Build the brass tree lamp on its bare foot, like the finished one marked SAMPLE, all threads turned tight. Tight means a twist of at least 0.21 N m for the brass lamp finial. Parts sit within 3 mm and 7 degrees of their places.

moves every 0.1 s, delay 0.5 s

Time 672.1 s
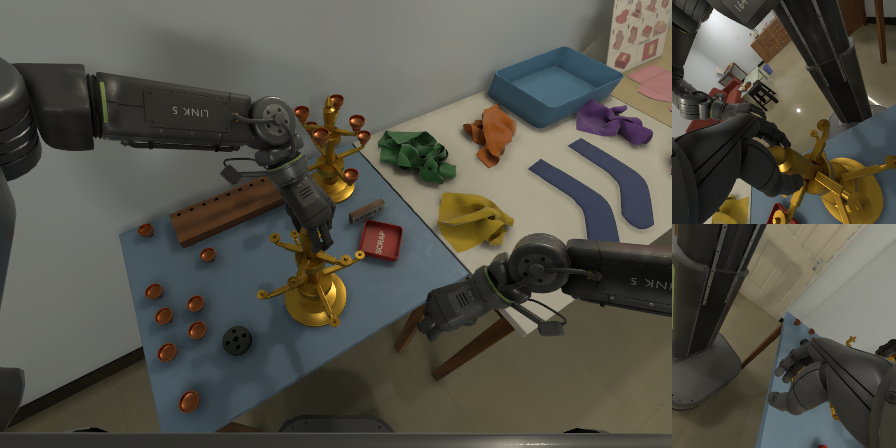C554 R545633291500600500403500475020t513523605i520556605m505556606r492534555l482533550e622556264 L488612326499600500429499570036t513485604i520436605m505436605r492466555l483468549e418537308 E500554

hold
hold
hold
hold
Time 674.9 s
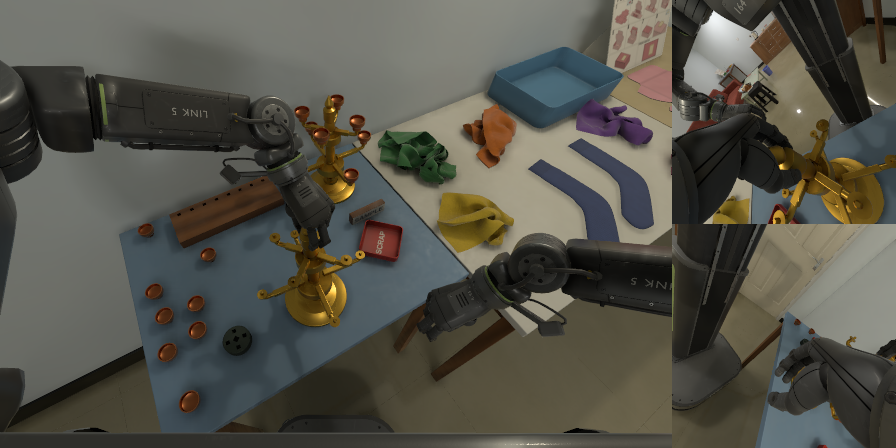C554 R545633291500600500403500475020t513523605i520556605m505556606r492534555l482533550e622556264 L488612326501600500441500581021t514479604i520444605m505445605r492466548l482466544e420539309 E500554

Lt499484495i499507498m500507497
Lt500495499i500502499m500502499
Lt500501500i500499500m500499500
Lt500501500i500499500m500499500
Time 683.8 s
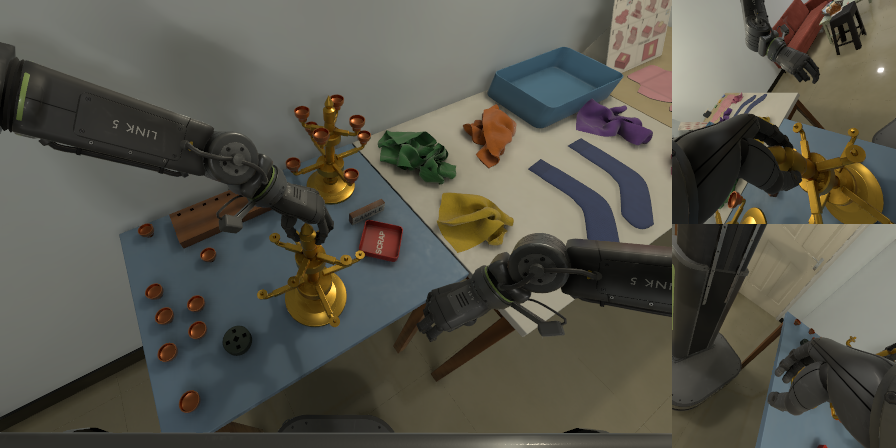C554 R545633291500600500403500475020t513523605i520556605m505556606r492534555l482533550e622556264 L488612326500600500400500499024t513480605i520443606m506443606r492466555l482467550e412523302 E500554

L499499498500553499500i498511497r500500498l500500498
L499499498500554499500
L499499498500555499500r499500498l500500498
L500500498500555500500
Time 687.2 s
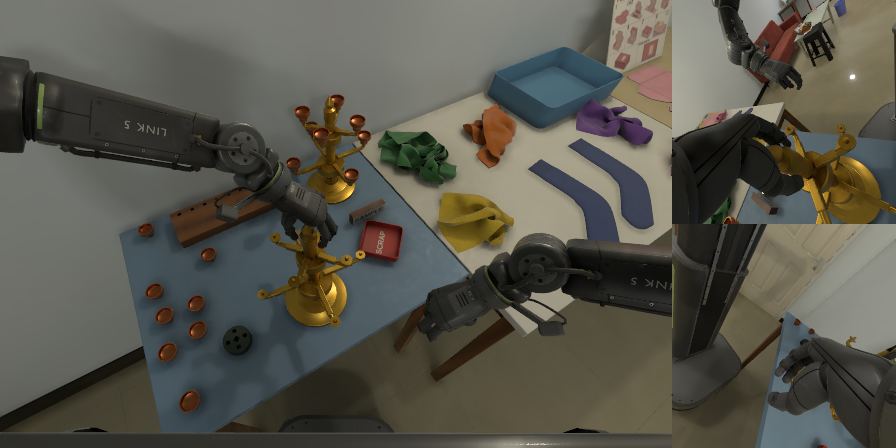C554 R545633291500600500403500475020t513523605i520556605m505556606r492534555l482533550e623556264 L488613326499600500401499511036t513486605i520436606m505436605r492466555l482467550e411529303 E500554

hold
hold
Lt500495500i500506500m500505500
hold
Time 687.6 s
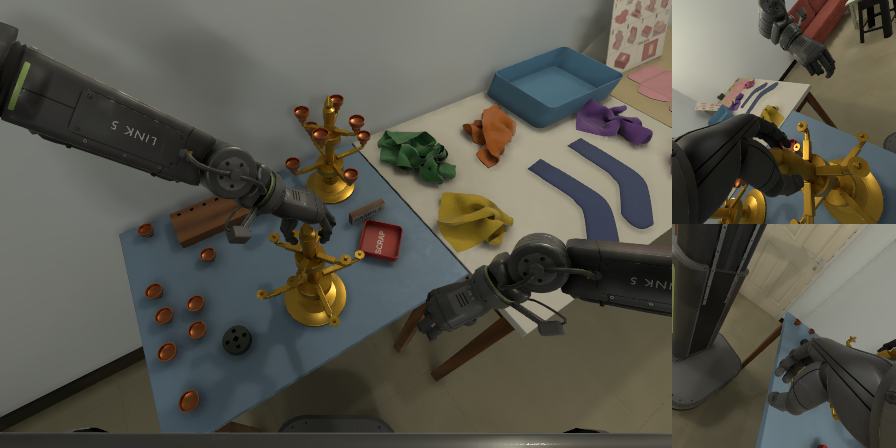C554 R545633291500600500403500475020t513523605i520556605m505556606r492534555l482533550e622556264 L488612326500600501402500481036t513486605i520436606m505436605r492466555l482467550e417516302 E500554

Lt500495500i500506500m500505500
Lt500495500i500506500m500505500
Li500506500m501505500
Lt500497499i499503499m500502499
Lt500489497i499506498m500505498r500500498l500500499
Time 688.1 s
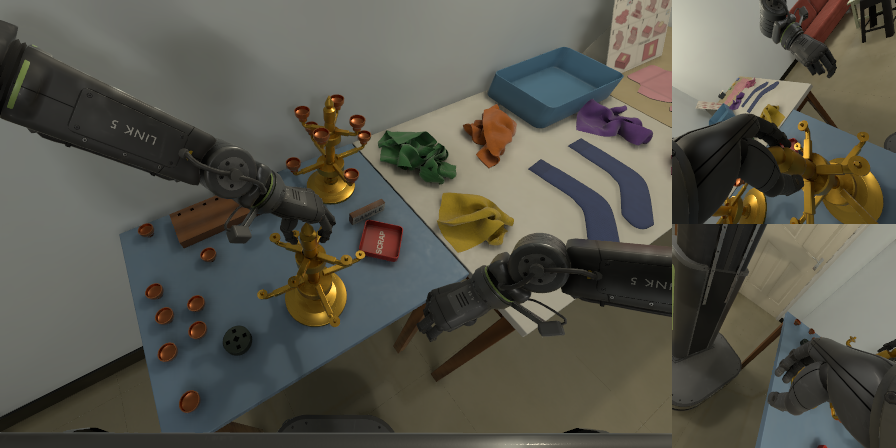C554 R545633291500600500403500475020t513523605i520556605m505556606r492534555l482533550e622556264 L488612326500600500402500481034t513485605i520438606m505438605r492466555l482467550e417516302 E500554

Lt501481494i498509497m500508496l501500498
L500500498500511500500t502479493i498511496m500509496r500500497
L500500498500529500500t502479493i498512496m500510496l501499498e474545504
L499500499500546500500r500500498l500500498
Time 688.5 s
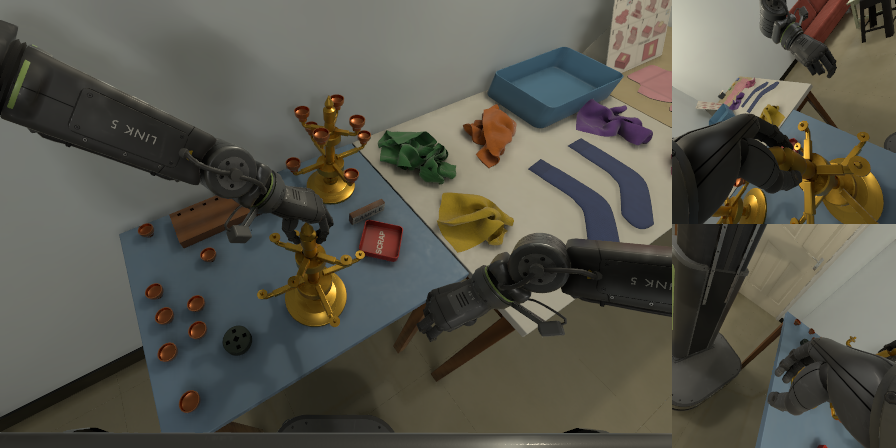C554 R545633291500600500403500475020t513523605i520556605m505556606r492534555l482533550e622556264 L488612326500600500402500481024t513481605i521444606m505443606r492466555l482467550e417516302 E500554

L498499500500557500500t501479494i499509498r500500498l500500498
L499499500500561499500r500500498l500500498
L499499499499563499500
L500499499499563499500r500500498l500499498
L500499499499563499500e545515520
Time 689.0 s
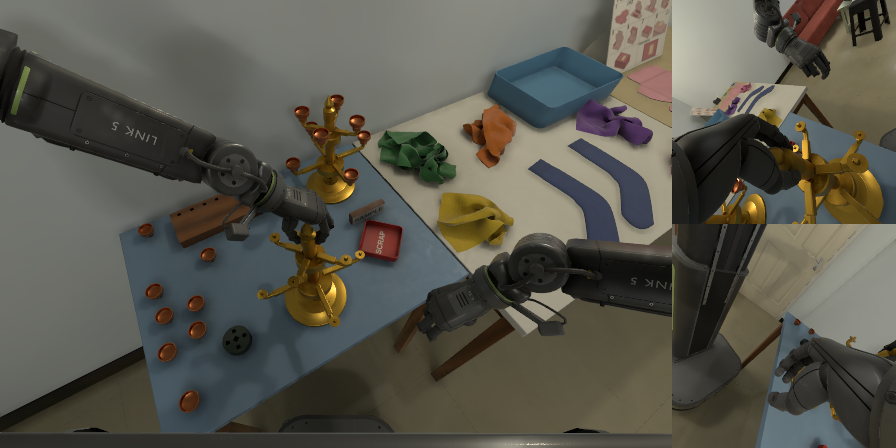C554 R545633291500600500403500475020t513523605i520556605m505556606r492534555l482533550e622556264 L488612326500600500400500492021t513479604i520446605m505444604r492466553l483467547e414520302 E500554

L500499499499553499500
L501499499499535500500t499481494r500499498l500499499e531500510
hold
hold
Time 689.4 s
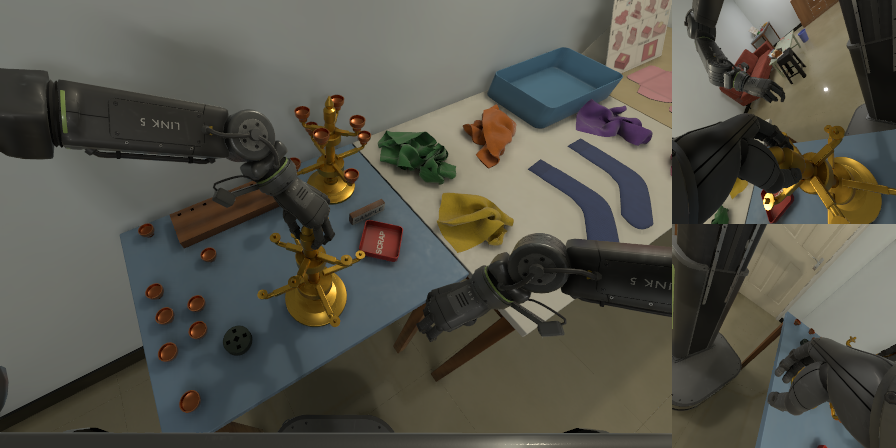C554 R545633292500600500403500475020t513523605i520556605m505556606r492534555l482533550e622556265 L488612326499600501415499553021t515478604i520445605m506444605r492466550l482467545e413537306 E500554

hold
Lr499499499
Lt499485496i499508498m499508498
Lt499495499i500503499m500503499r500500501
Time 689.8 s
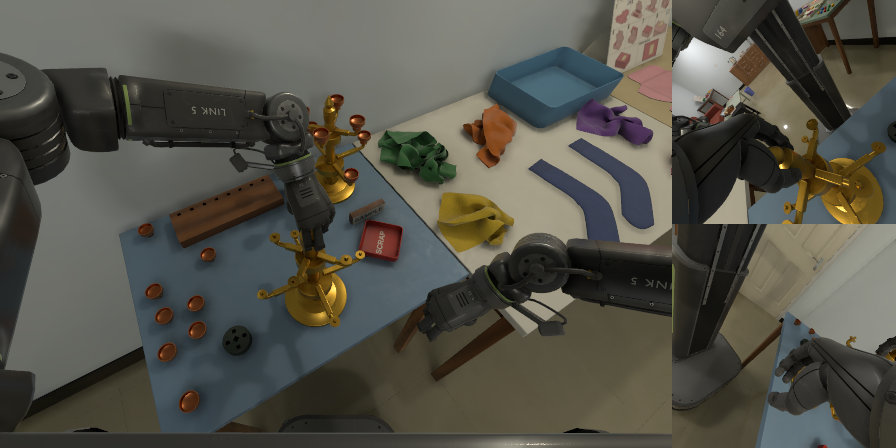C554 R545633291500600500403500475020t513523605i520556605m505556606r492534555l482533550e622555264 L488612326501600500459501591021t515478604i520445605m506444605r492466548l482466543e424540311 E500554

Lt500501500i500499500m500499500r501501500
Lt500501500
Lt500501500i499498500m500498500
Lt499501500i500498500m500497500
Lt499505500i500493500m500494500r500500501l500500501
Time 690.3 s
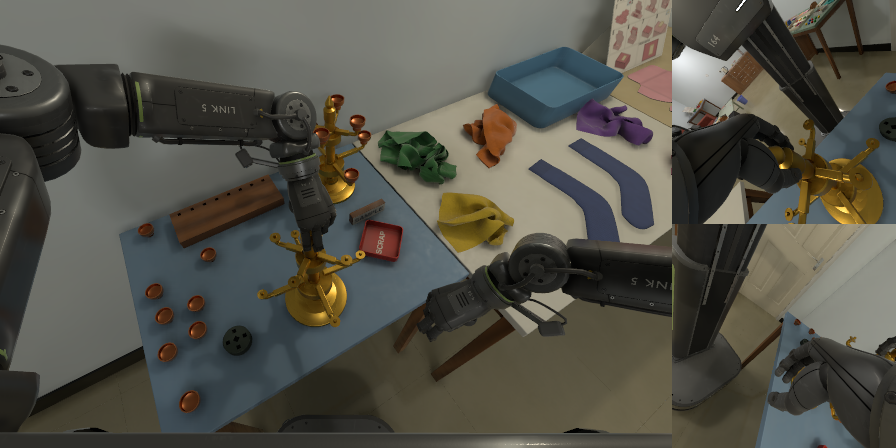C554 R545633291500600500403500475020t513523605i520556605m505556606r492534555l482533550e623556264 L488612326500600499465501594022t515479605i521445605m505443605r492465547l482465543e427540311 E500554

Lt498506500i500493500m500496500r499501505l501502502
Lt498504500i499495500r499500504l500502504
Lt498501500i499499500m500499500r500500503l500501503
L499500499500497500500r500500502
L498500499501483500500l500500501
L498500499501467500500t500499500r500500502l500500501
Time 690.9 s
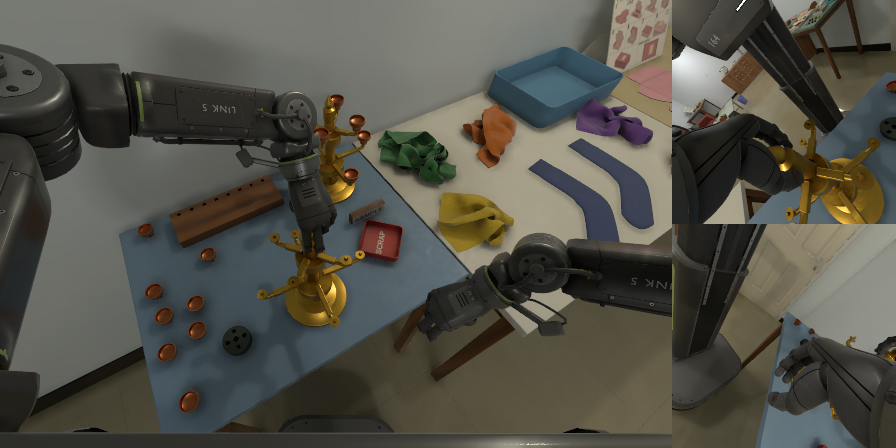C554 R545633291500600500403500475020t513523605i520556605m505556606r492534555l482533550e622556264 L488612326500600500465500594032t515483605i521439606m505438605r492466548l482465543e427539311 E500554

L498499499501454499500l500500501
L498499499500448499500r500500502l500500501
L498499499500446499500r500500502l501500502
L499499499500445499500
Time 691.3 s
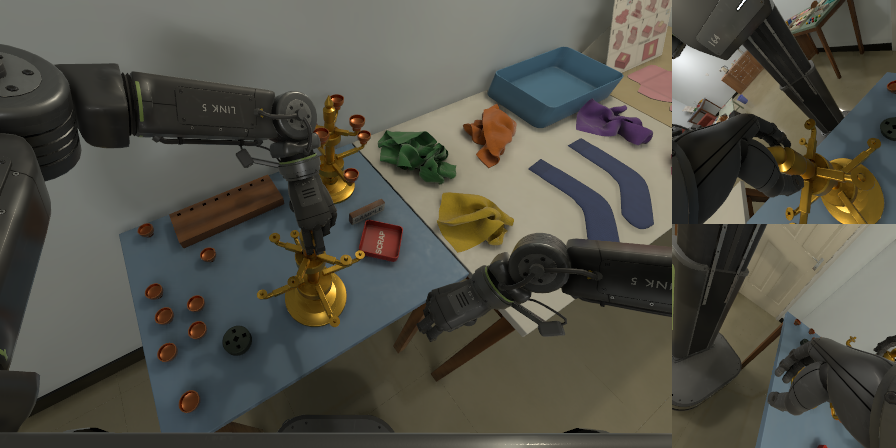C554 R545633291500600500403500475020t513523605i520556605m505556606r492534555l482533550e622556264 L488612326500600500463500593037t513486605i520436606m505436605r492466552l482467547e427539311 E500554

L500498499500445499500e483468485
L500498499500448499500l500500501
L499498499500462499500
hold
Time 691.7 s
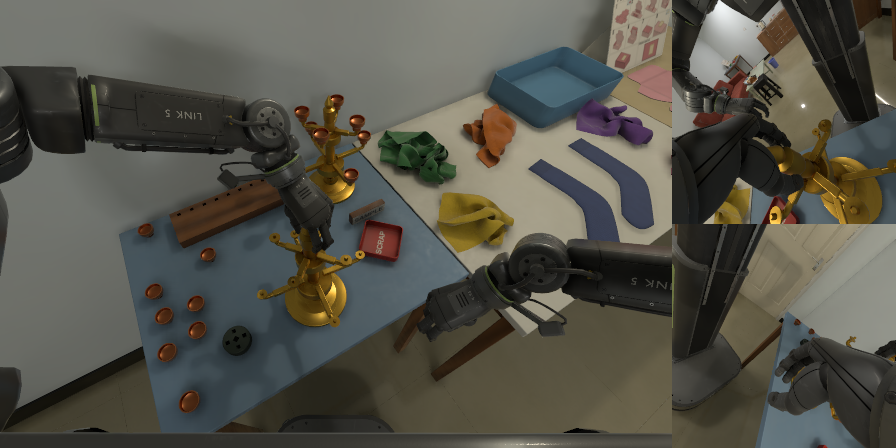C554 R545633291500600500403500475020t513523605i520556605m505556606r492534555l482533550e622556264 L488612326500600501424499565036t513485605i520436606m505436605r492466554l482467548e417537308 E500554

L499499499500491499500
hold
hold
hold
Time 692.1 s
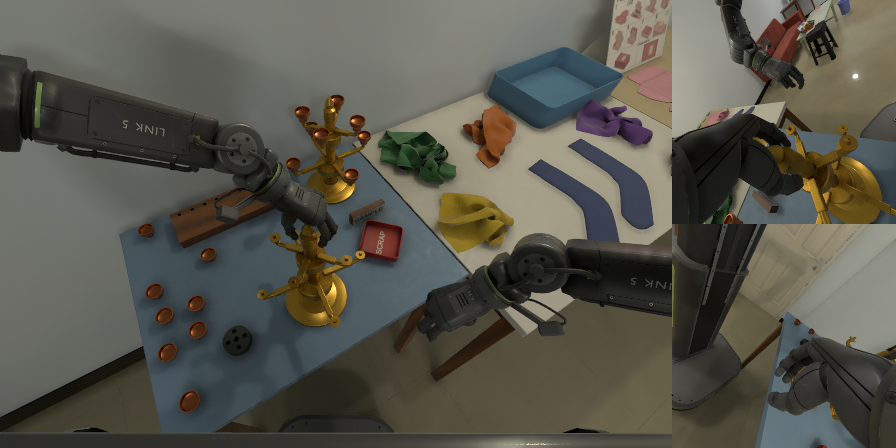C554 R545633291500600500403500475020t513523605i520556605m505556606r492534555l482533550e623556264 L488612326499600500401499511036t513485605i520436606m505436605r492466555l482467550e411529303 E500554

Lt500494500i500506500m500505500
hold
Lt500495500i500506500m500505500
Lt500495500i500506500m500505500
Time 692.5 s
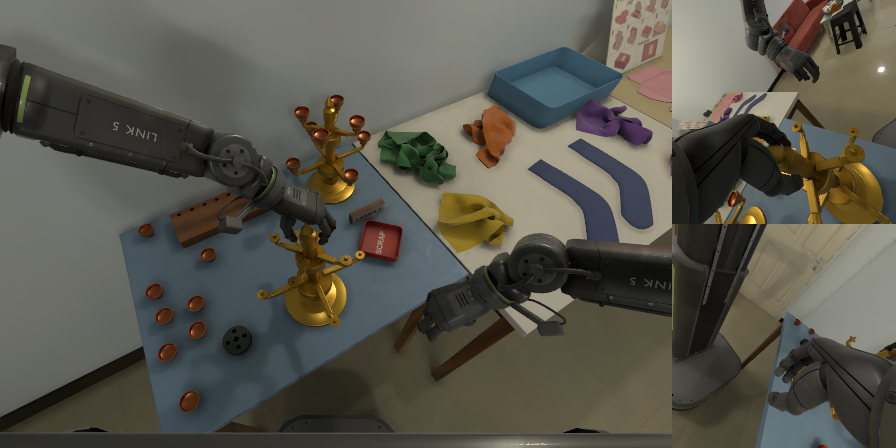C554 R545633291500600500403500475020t513523605i520556605m505556606r492534555l482533550e622556264 L488612326500600500400500499036t513485605i520436606m505436605r492466555l482467550e412523302 E500554

Lt500500499i500502500m500505500
Lt500498499i500503499m500501499
Lt501490497i499506498m500503498r500500499l500500499
Lt501482495i499510497m499506497r500500497l500500498
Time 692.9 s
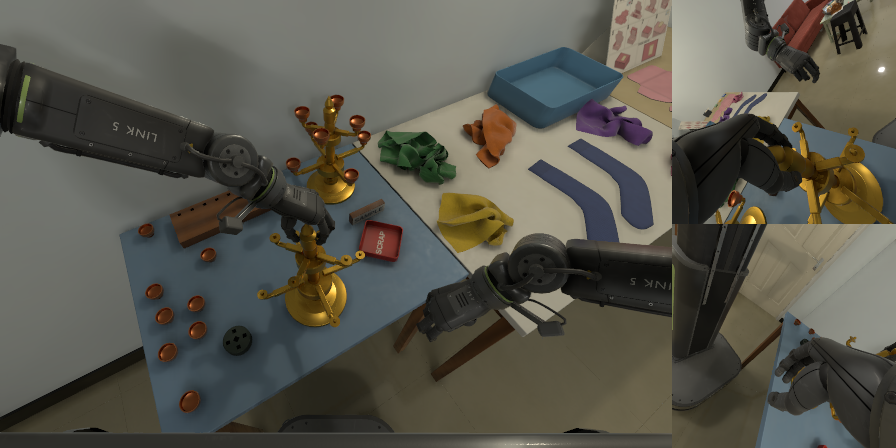C554 R545633291500600500403500475020t513523605i520556605m505556606r492534555l482533550e622556264 L488612326500600500400500499026t513480605i520441606m505441605r492466555l482467550e412523302 E500554

Lt502478494i498512497m499509497
Lt502479494l501500498
L500499498500509500500i498512496r500500498l501499498
L500499499500525500500r500500498
L500499499500540500500r500500498l500500498
L499499499500550500500
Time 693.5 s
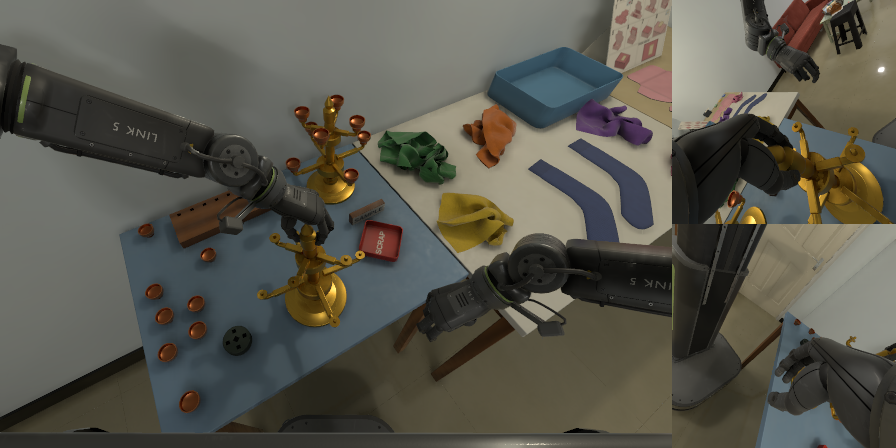C554 R545633291500600500403500475020t513523605i520556605m505556606r492534555l482533550e622556264 L488612326500600500400500499022t512478604i520444605m505444605r492466554l482467549e412523302 E500554

L499499499500554499500r500500498l500500498
L500499498500555499500
L500499498500555499500
L499499498500555500500r499499498l500499499e541509517
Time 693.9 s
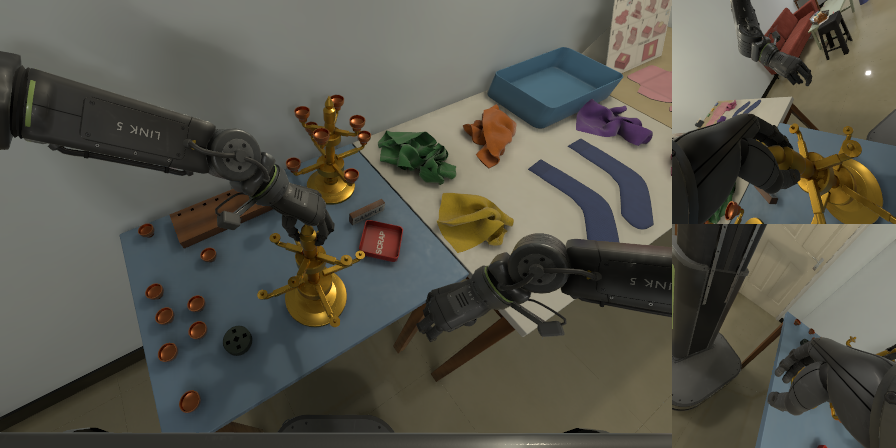C554 R545633291500600500403500475020t513523605i520556605m505556606r492534555l482533550e622556264 L488612326500600500401500513021t512478604i520444605m504445605r492466551l483466546e411526303 E500554

L499499498499546500500
L499499498499529500500
L499499498500514500500
hold
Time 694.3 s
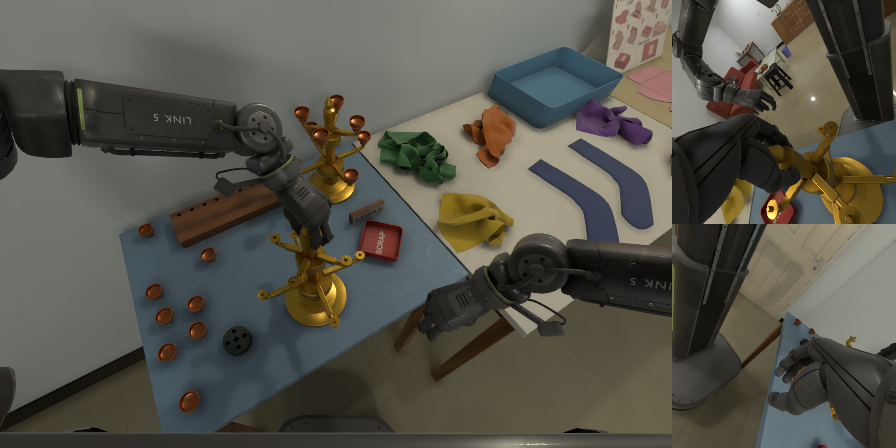C554 R545633291500600500403500475020t513523605i520556605m505556606r492534555l482533550e622556264 L488612326500600501425500566021t513478604i520444605m504444605r492466549l482466544e414537307 E500554

hold
hold
Lt500484496i499509498m500506498r500499499l500499499
Lt500495499i500503499m500502499r500499500l500500499
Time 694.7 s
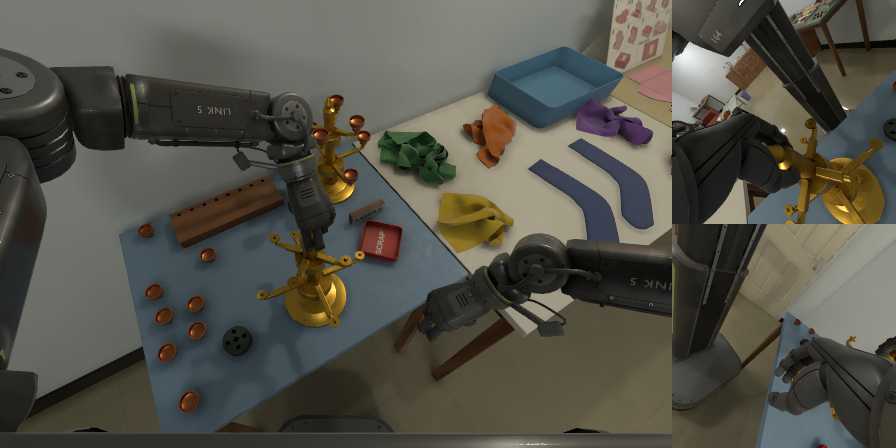C554 R545633291500600500403500475020t513523605i520556605m505556606r492534555l482533550e622556264 L488612326501600500462501593021t513478604i520444605m504445605r491465548l482465544e425540311 E500554

Lt500501500i500499500m500499500r500501500l500500501
Lt500501500i500499500m500499500r500501500l500501501
Lt500501500i500498500m500498500
Lt500501500i500497500m500497500
Lt500505500i500494500m500494500r500500501l501500501
Lr500500503l500500502
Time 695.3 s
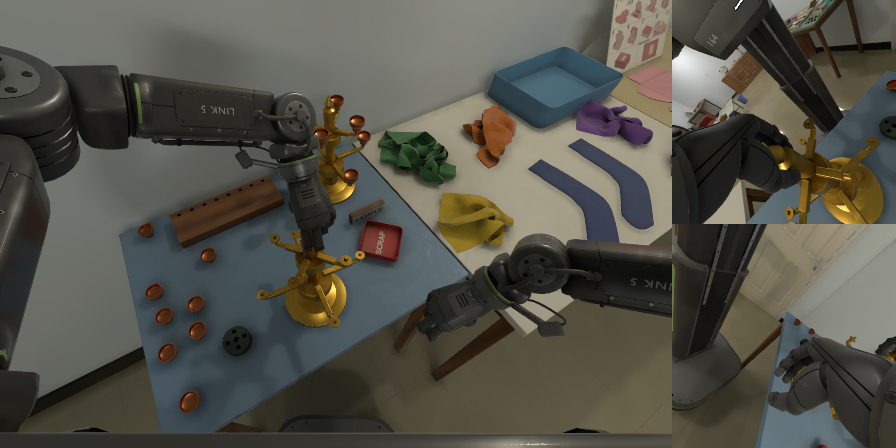C554 R545633291500600500403500475020t513523605i520556605m505556606r492534555l482533550e622556264 L488612326501600500464500593023t513479605i520443605m504444605r491465547l482465543e426540311 E500554

Lm501497500r500499504l500501503
Lt500501500r500500505
L499499499500497500500m501499500
L499499499500483500500r500501503l501500501
L499499499500467500500r500500502l501500501e478493492
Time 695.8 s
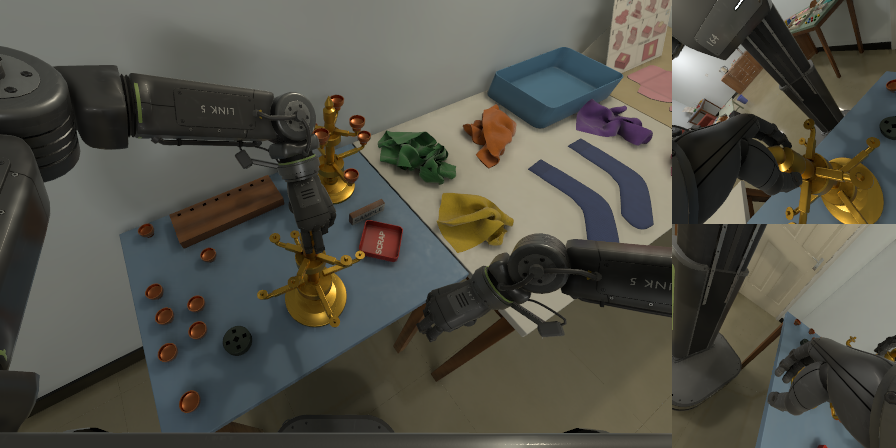C554 R545633291500600500403500475020t513523605i520556605m505556606r492534555l482533550e622556264 L488612326501600500464500593032t513483605i520438605m504439605r492466548l482466544e426540311 E500554

L499499498500454500500l500500501
L499499498500448500500r500500501l500500501
L499499498500446499500l500500501
L499499499500445499500l500500501
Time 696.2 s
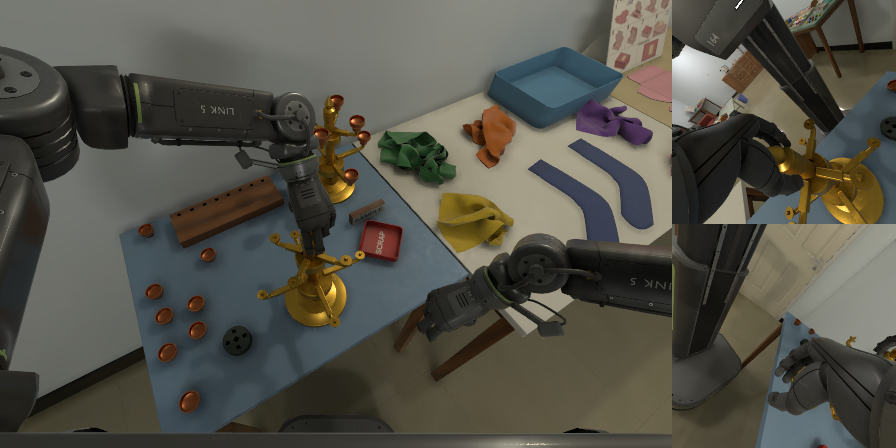C554 R545633291500600500403500475020t513523605i520556605m505556606r492534555l482533550e622556264 L488612326501600500463500593036t513485605i520436605m505437605r492466553l481467547e426540311 E500554

L499499499500445499500l500500501
L499499499500448499500
L499498499500462499500l501500501
hold
